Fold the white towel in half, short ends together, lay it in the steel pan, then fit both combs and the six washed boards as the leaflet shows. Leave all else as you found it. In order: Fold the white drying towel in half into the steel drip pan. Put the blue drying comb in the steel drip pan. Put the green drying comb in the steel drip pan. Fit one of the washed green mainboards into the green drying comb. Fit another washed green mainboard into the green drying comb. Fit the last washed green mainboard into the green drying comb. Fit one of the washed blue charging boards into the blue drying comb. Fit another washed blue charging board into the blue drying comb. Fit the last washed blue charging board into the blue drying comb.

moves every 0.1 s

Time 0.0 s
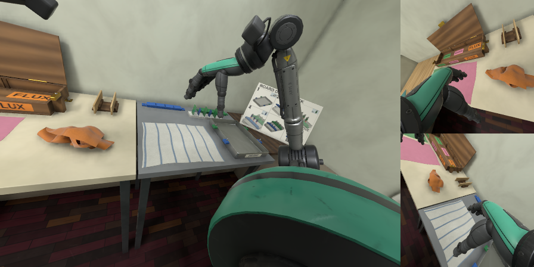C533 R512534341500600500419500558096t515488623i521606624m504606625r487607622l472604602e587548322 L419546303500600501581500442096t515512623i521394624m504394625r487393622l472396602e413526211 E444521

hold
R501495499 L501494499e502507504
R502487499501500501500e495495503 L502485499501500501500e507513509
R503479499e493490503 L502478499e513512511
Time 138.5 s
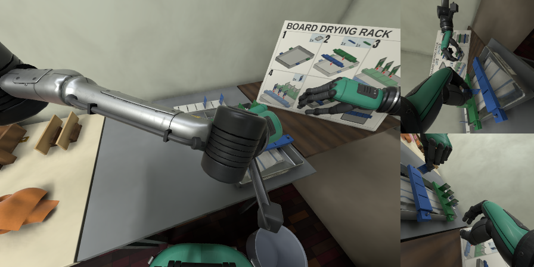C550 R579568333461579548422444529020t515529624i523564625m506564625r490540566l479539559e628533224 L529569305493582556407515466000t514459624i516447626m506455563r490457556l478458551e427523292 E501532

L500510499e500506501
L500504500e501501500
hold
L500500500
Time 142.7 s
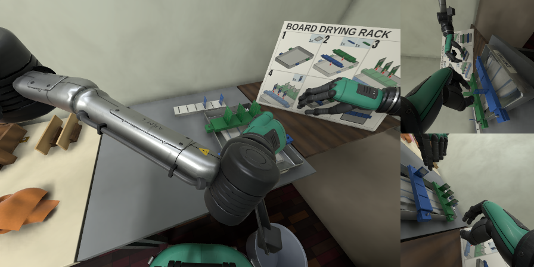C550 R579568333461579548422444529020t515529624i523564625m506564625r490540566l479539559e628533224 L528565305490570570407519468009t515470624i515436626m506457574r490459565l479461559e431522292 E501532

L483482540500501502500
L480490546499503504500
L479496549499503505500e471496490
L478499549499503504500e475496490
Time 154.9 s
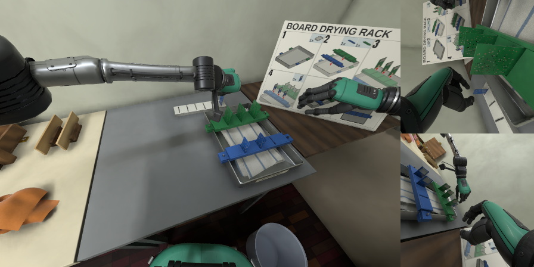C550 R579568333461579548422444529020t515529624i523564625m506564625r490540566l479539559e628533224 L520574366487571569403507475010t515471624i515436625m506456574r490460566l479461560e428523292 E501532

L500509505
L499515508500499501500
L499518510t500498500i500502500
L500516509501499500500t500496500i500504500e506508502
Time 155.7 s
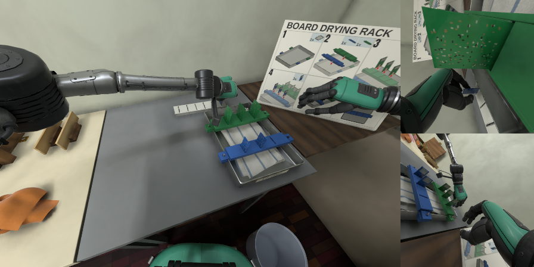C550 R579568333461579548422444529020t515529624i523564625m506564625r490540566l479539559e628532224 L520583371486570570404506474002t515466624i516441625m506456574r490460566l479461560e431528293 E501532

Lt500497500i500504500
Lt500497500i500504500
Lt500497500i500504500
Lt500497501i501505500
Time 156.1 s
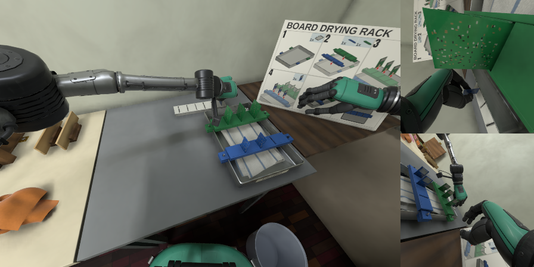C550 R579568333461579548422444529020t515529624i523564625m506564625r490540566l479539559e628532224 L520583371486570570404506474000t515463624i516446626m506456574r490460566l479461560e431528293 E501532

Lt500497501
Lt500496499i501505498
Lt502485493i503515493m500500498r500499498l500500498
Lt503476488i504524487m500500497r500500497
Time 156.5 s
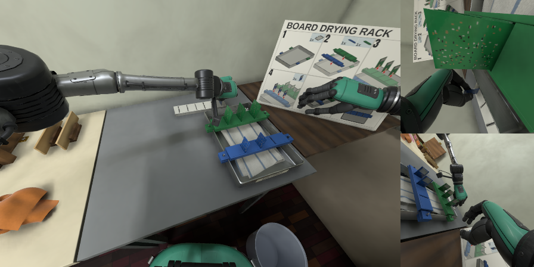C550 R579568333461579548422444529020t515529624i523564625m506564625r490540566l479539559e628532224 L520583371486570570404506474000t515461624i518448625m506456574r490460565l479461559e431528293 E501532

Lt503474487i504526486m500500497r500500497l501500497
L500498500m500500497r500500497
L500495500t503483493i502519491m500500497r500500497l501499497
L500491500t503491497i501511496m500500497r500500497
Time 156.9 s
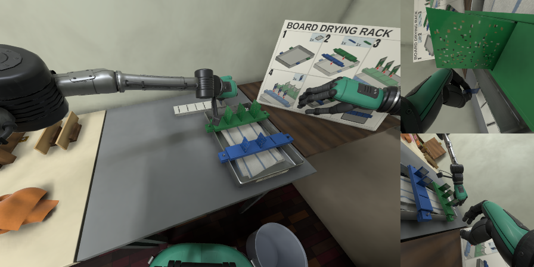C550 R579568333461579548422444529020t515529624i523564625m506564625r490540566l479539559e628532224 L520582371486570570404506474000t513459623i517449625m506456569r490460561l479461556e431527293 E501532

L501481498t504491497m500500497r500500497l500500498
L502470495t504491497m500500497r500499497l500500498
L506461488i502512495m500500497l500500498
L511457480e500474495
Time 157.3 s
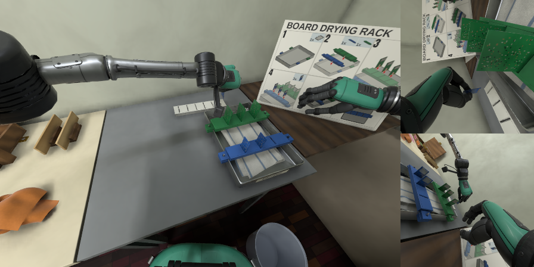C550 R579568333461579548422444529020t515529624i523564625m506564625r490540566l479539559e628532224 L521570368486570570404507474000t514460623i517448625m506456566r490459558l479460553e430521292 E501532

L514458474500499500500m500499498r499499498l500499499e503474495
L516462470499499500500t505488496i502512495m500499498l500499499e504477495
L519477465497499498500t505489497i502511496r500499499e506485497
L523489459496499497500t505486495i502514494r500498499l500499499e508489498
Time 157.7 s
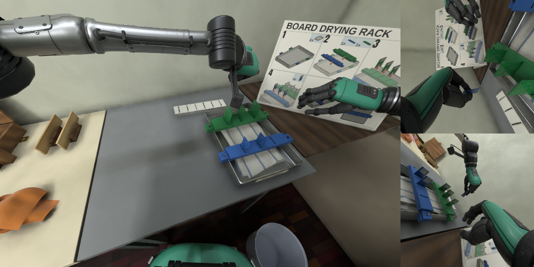C550 R579568333461579548422444529020t515529624i523564625m506564625r490540566l479539559e628533224 L528556356486572568404508473000t514461624i517448625m507455563r490458556l478459552e432512290 E501532

L525496455495498496500t505483494i503516493
L525498454495498496500t505485495i503515494
L525499454495498496500t505484494i503516493
L525500454495498496500t505482492i503519491e519496500
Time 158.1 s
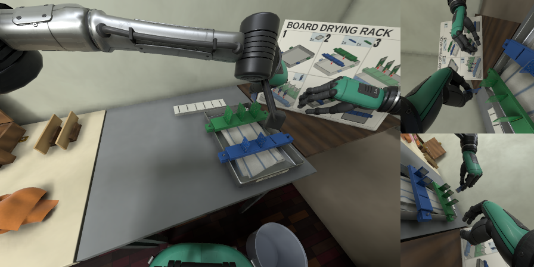C550 R579568333461579548422444529020t515529624i523564625m506564625r490540566l479539559e628532224 L539554336489577563405512470000t515460624i519449625m507455563r490457556l478458551e437510290 E501532

L525500454495498496500t504484494i501517492e521494499
L524501456496499497500t505482492i502519491e522496499
L519512465496499498500t506483493i503516492e520504501
L513523476498499498500t506486494i503514494e517509502
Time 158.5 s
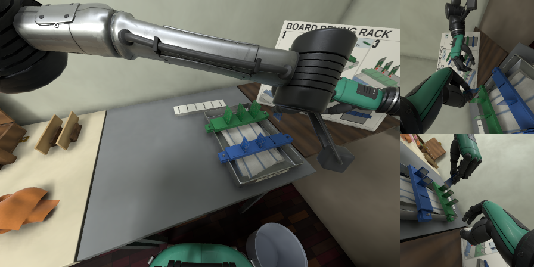C550 R579568333461579548422444529020t515529624i523564625m506564625r490540566l479539559e628533224 L549556319492581558407514467000t514460624i517449625m507455563r490457556l478458551e446509290 E501532

L507532486499500499500t505490496i501511495e511512503
L503532493
L501524497
L500512499i500511496
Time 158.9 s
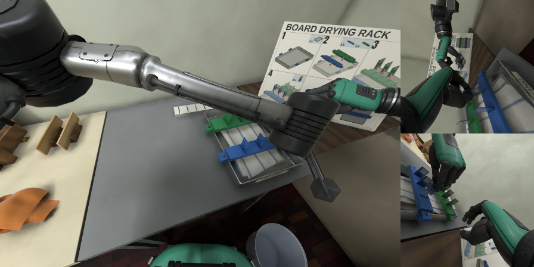C550 R579568333461579548422444529020t515529624i523564625m506564625r490540566l479539559e628533224 L552570314492582557407515467000t516461623i517449625m507455563r490457556l478458551e450515292 E501532

L500504500
hold
hold
hold
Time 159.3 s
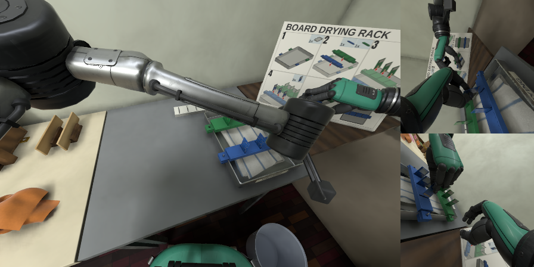C550 R579568333461579548422444529020t515529624i523564625m506564625r490540566l479539559e628533224 L552571314493582557407515467000t517461623i517449625m507455563r490457556l478458551e450516292 E501532

hold
L500500500499501502500
L500500500497502505500
L502499500495503509500
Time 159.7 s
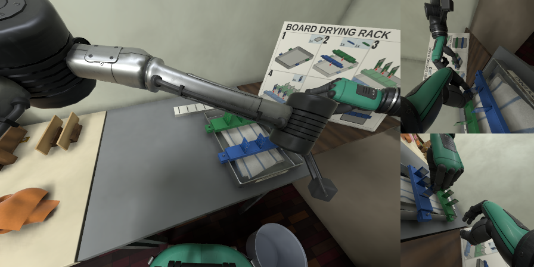C550 R579568333461579548422444529020t515529624i523564625m506564625r490540566l479539559e628533224 L552571314490583555406511468000t517461623i517449625m507455563r490457556l478458551e451515292 E501532

L502499501494504512500
L502499500496504509500
L501499500498503505500
hold
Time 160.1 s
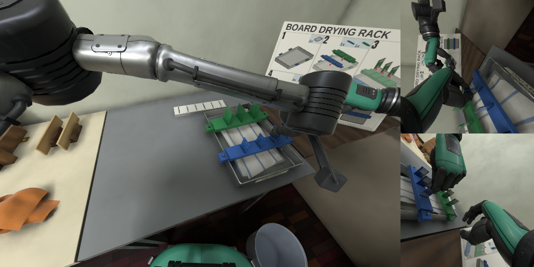C550 R579568333461579548422444529020t515529624i523564625m506564625r490540566l479539559e628533224 L552571314482584551404496473000t517461623i517449625m507455563r490457556l478458551e454514291 E501532

L499499500499500500500
hold
hold
Lt502489497i502510496
hold
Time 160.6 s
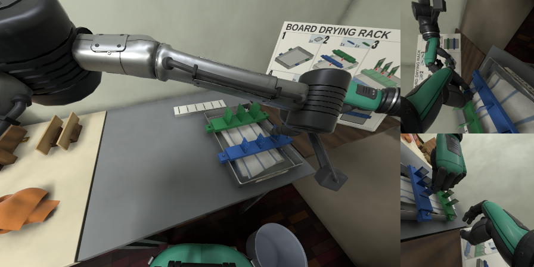C550 R579568333461579548422444529020t515529624i523564625m506564625r490540566l479539559e628533224 L552571314482585550404496473000t517461624i517449625m507455563r490457556l478458551e454514291 E501532

hold
L501500500500500501500
L501501500500501503500
L502501500499503504500e504506501
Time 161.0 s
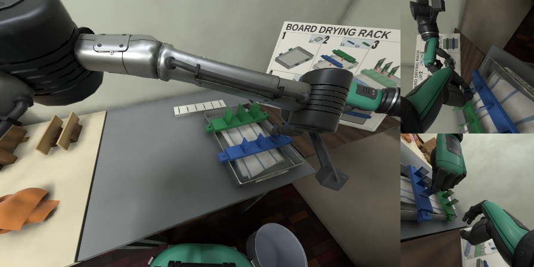C550 R579568333461579548422444529020t515529624i523564625m506564625r490540566l479539559e628533224 L552572314481584550404494473000t517461624i517449625m507455563r490457556l478458551e455514291 E501532

L502501500499503504500
L501502500499502503500e503510502
L500502500
L500502501e498512503
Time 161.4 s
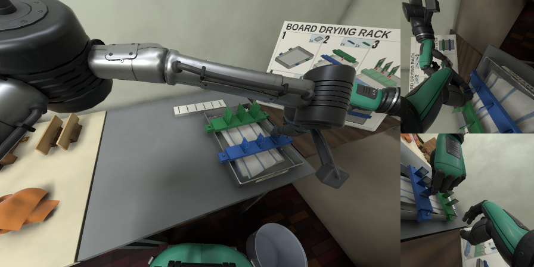C550 R579568333461579548422444529020t515529624i523564625m506564625r490540566l479539559e628533224 L553572314479584550403490476000t517461624i517449625m507455563r490457556l478458551e456517292 E501532

L500501501500500500500e498513503
L499502502e500510502
L499500503e497509502
L499501501502500501500e501508501
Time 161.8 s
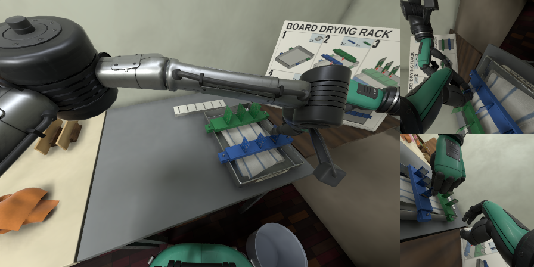C550 R579568333461579548422444529020t515529624i523564625m506564625r490540566l479539559e628533224 L553573315479584550403490477000t517461624i517449625m507455563r490457556l478458551e455522292 E501532

L500502499505500502500e504506500
L501502496507500502500e505507500
L501504495508500502500e506510500
L502505495509500503500e507511500
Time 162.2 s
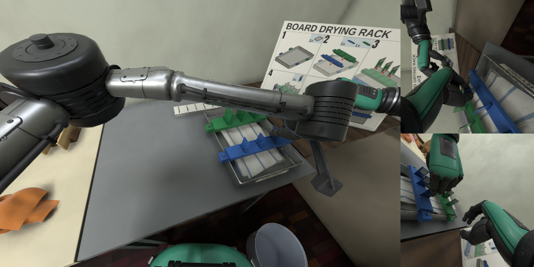C550 R579568333461579548422444529020t515529624i523564625m506564625r490540566l479539559e628533224 L553574314476579557404489475000t517461624i517449625m507455563r490457556l478458551e457525293 E501532

L502505496508500503500t501489496e508510499
L501504497506500502500e505508500
Le502504500
L500501499
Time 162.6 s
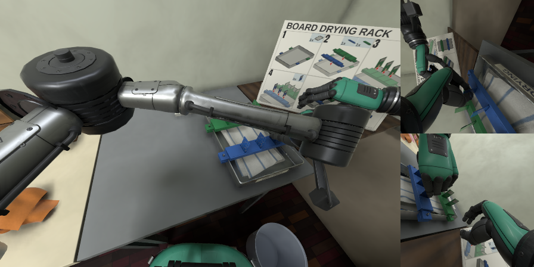C550 R579568333461579548422444529020t515529624i523564625m506564625r490540566l479539559e628532224 L553575313474573563404488474000t516460624i517448625m507455563r490457556l478458551e459528293 E501532

L500500500501500500500
hold
hold
hold
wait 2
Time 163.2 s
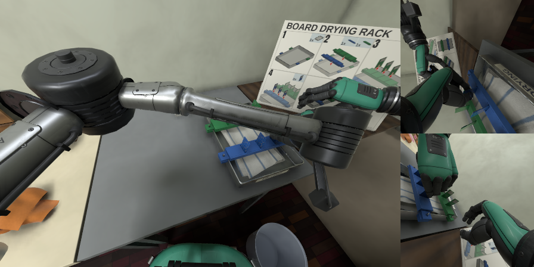C550 R579568333461579548422444529020t515529624i523564625m506564625r490540566l479539559e628532224 L553575313474572564404488474000t516460624i517448625m507455563r490457556l478458551e460529292 E501532

L499501500
hold
hold
Lt502487495i502513495
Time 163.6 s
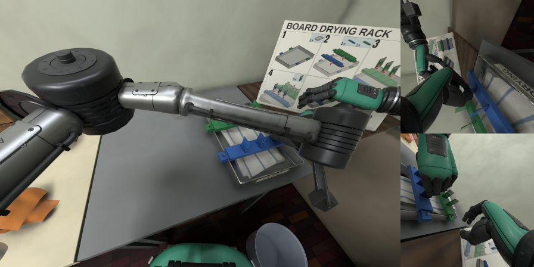C550 R579568333461579548422444529020t515529624i523564625m506564625r490540566l479539559e628533224 L553575313474572564404489474000t516460624i517448625m507455563r490457556l478458551e459529293 E501532

Lt501494498i501506498
Lt500501500i500499500
hold
Lt500502500i500498500
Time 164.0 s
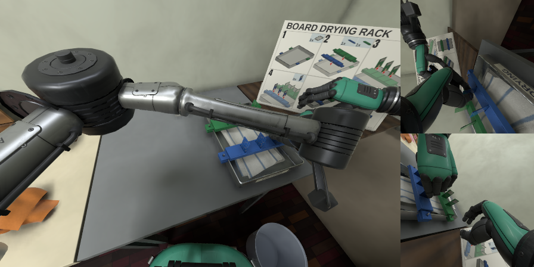C550 R579568333461579548422444529020t515529624i523564625m506564625r490540566l479539559e628532224 L553575313474572564404488474000t516462624i517447626m507455563r490457556l478458551e459529292 E501532

Lt500502500i500498500
Lt500503500i499497500
Lt500504500i499494500m500500502r500501502l500501501
Lt500503500m500501507r500502506l501502505
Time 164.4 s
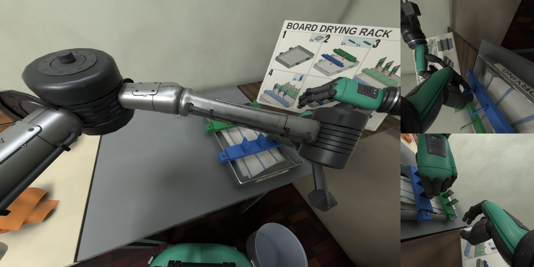C550 R579568333461579548422444529020t515529624i523564625m506564625r490540566l479539559e628532224 L553576313474572564404488474001t515466624i516442625m507455564r490458557l478459552e459529292 E501532

Lm500501505r500502504l500501504
Lm500503505r500503504l500501503
L501497498t500504500i499495500m500501504r500502504l501502503
L501493497
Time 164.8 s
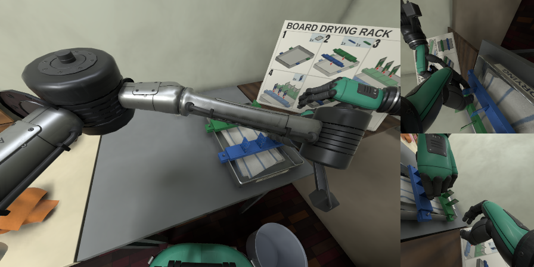C550 R579568333461579548422444529020t515529624i523564625m506564625r490540566l479539559e628532224 L553575313474572564404488474005t515468624i516438625m507458571r490461563l479462557e459529292 E501532

L502486495l501501502
Ri500501500 L503480492m500499502r500499502l500500501
R501497498t500494500i500507500m500506500 L501472496
R504492496t500488500i500512500m500512500 L495466504t500501501l500499501
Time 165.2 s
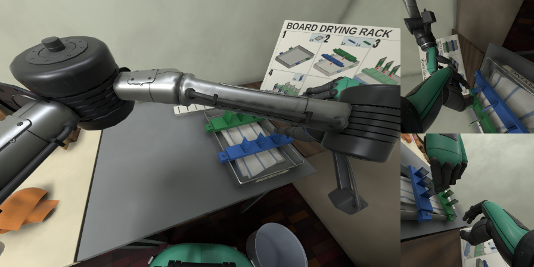C550 R579568333461579548422444529023t515528624i523566625m506566625r490540566l479539559e628532224 L554567311474572564404488474009t515470624i515435625m507457573r490460565l479462558e460525292 E501532

R507487494t500484500i500516500m500516500 L482468509498498499500t500507501i500494500e481480501
R509484493t500483500i500517500m500517500 L466477508496496497500t500512500i500489500l500499501e466483503
R510482492t500482500i500517500m500517500 L455484506494494496500t500516500i500484500e455494504
R511482491t500482500i500517500m500517500 L450489504494494496500t500517500i500483500e452501502
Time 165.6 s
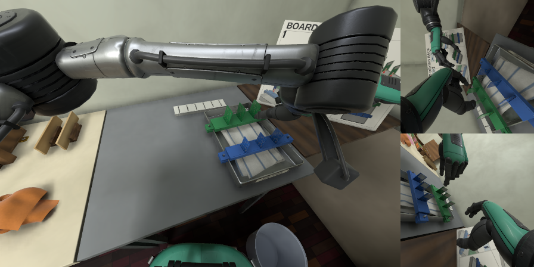C550 R583560330461579548422444529070t515504625i523590626m506590625r490540566l479539559e628529220 L538556314474577558405491469030t515484625i515422626m507456574r490460566l478461559e447520293 E501532

R511482491t500482499i500516499m500517500 L449491504494494496500t500518500i500483500e450504499
R511482491t500486498m500514499 L449491503493493495500t500518500i500483500e450504495
R511482492i500507499m500508500 L449491503493493495500t500518499i500483499
R511481492i500504499 L449491504494493496500t500514498i500487498
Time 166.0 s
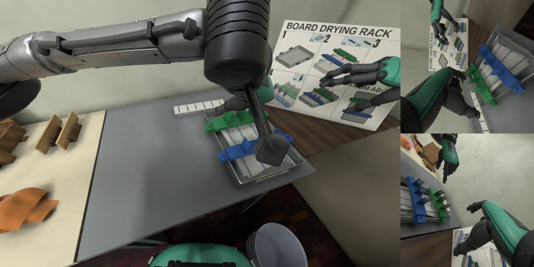C550 R588552326461579548422444529096t515488623i524605624m506606625r490540566l479539559e627526216 L516552315476584549408496461065t515508624i515399625m507456574r490460566l478461559e425521291 E501532

R511482492t500499500m500501500 L449492504494493496500
R511483492 L449491504493493496500
R508486493 L449491504493493496500e453503475
R506490495 L449492504493494496500
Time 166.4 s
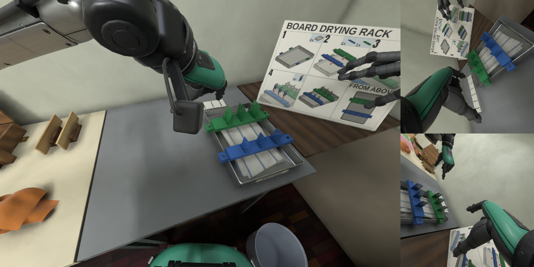C550 R592546323461579548422444529096t515488623i523602625m506606625r490540566l479539559e627524213 L494548316478589539412498453072t515512623i515395624m507456574r490460566l478461559e404524282 E501532

R503494497 L449491503493494496500
R501498499 L450492503494494496500
L459493503495494496500
L471495503496496497500
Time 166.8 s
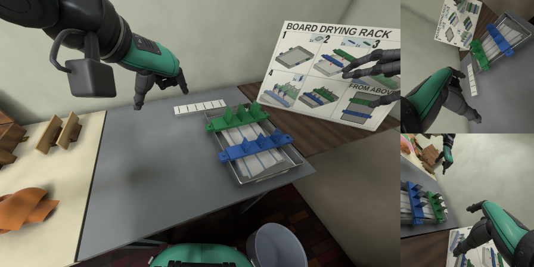C550 R593545323461579548422444529096t515488623i523602625m506606625r490540566l479539559e627524213 L475545317481593530416500446072t515513623i515395624m507456574r490460566l478461559e389527268 E501532

L484497502497498499500
hold
hold
hold
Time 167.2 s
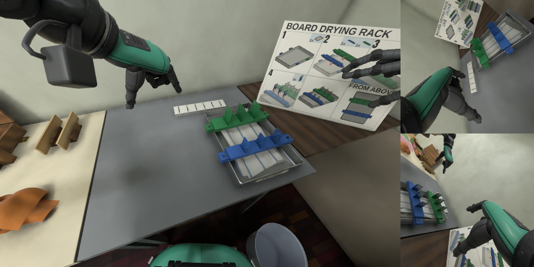C550 R593545323461579548422444529096t515488623i523602625m506606625r490540566l479539559e627524213 L473545317481594528416499445072t515513623i515395624m507456574r490460566l478461559e386528266 E501532

hold
hold
hold
hold
